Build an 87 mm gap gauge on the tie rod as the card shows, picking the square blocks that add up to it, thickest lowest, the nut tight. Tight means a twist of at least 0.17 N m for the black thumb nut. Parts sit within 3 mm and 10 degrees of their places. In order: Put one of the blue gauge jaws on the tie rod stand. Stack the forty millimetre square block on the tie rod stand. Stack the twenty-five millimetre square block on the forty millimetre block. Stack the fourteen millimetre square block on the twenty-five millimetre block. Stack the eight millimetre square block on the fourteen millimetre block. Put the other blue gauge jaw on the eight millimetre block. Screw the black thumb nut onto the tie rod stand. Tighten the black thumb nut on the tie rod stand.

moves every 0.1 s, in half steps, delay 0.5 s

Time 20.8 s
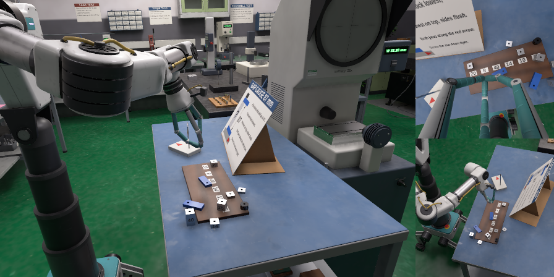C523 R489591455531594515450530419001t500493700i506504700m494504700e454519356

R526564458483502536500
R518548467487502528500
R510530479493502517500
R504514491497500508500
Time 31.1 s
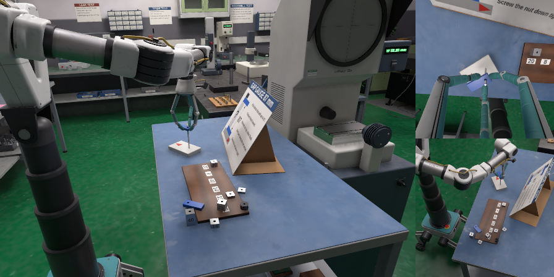C523 R475601512497600502476501403024t500482699i516509699m484509699e461522423

R498524502500500500500t499508498i494497498m510491496
R498512502t500503500i498499500m503497499
Rt500499500i501500500m499500500
Rt500499500i501501500m499501500
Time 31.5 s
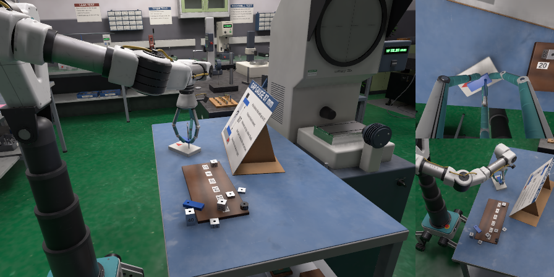C523 R475614512497600501477501403024t500482699i516509699m484509699e459528424

Rt500498500i502501500m499501500
Rt500498500i502501500m498501500
Rt500497499i504502500m497501499
Rm498501500
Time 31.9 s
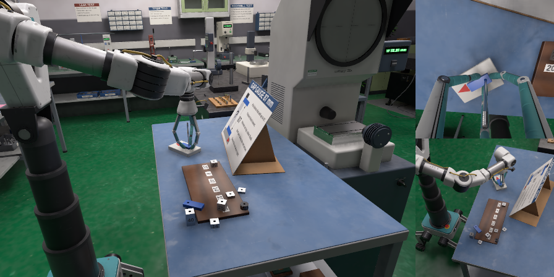C523 R475618512497600502477501403025t500481700i516509699m483510699e458530425

Ri504502501
hold
Ri503502501
Ri503502501
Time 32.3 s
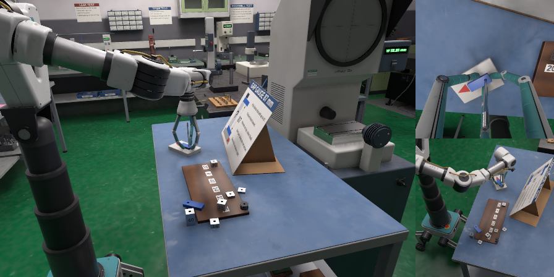C523 R475618512497600502477501403032t500478699i519511698m480512699e458530425

Ri503502501
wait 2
R498484500
R498466502
R498432502t500499501i501500500
R498402502i499499500
R498374502t500499501m499500500
R496358499500498500500i499500500
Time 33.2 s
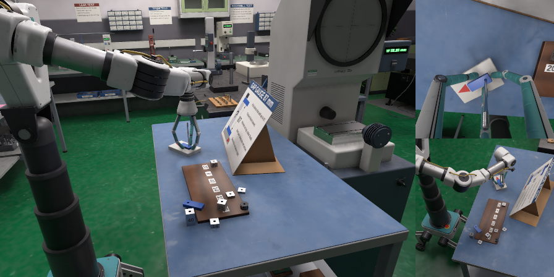C523 R475618512497600501477501403035t500477698i522512699m479512699e458530425

R496356487503496496500e523438474
R496370465504492491500t500497500i502501500m498501500e524446447
R496418430510484479500t500496500i503502500m497502500
R498466398514478470500
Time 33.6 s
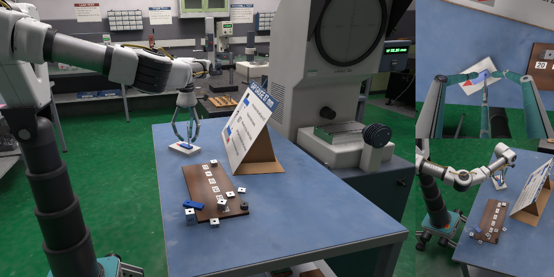C523 R475604512498600502477501403036t500476699i522512699m479512699e461523423

R496504375517472464500
R496520365517470462500
R495526361511468461500
R496528355506468465500
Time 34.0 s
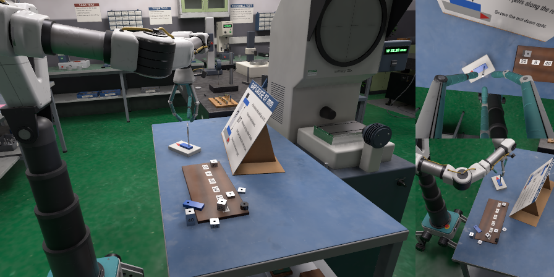C523 R475582505505600506483507402042t500472700i524514700m476513699e465514415

R496528353498468469500
R499528351490468476500
R502526354483468481500
R504528354478470486500
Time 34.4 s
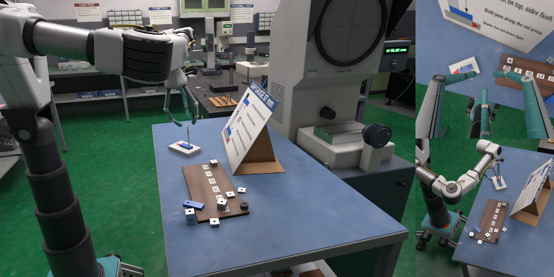C523 R477585483526595518503518402044t500472700i524514700m475514699e465514385

R504530354476470489500
R504532354475470491500
R504536354475470491500e420474394
R504540354477470492500e411474396
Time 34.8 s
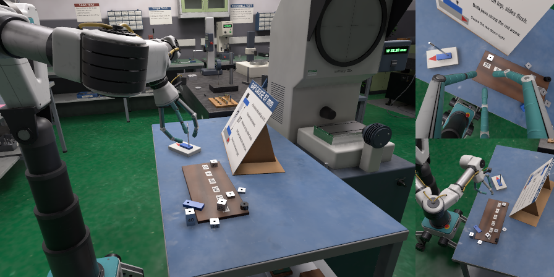C523 R478589461535592520521513403044t500472700i524514700m475514699e457513358

R504544356479470492500
R504546358479470492500
R504544369481472492500
R503540385483476493500
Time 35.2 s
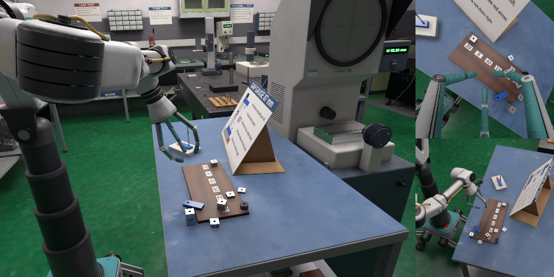C523 R480595432538591513541496409044t500472700i524514700m475514699e445509339

R502530413489482496500
R501520441492488497500
R502508468
R500504488496498499500
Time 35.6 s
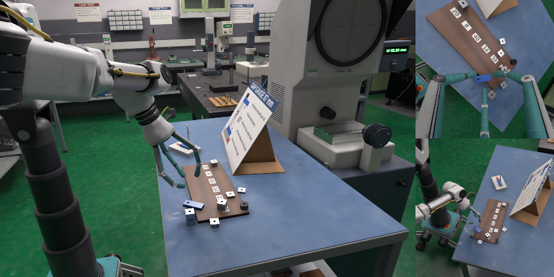C523 R481603408541591509555484418044t500472700i524514700m475514699e429506324

R498500498
hold
hold
hold
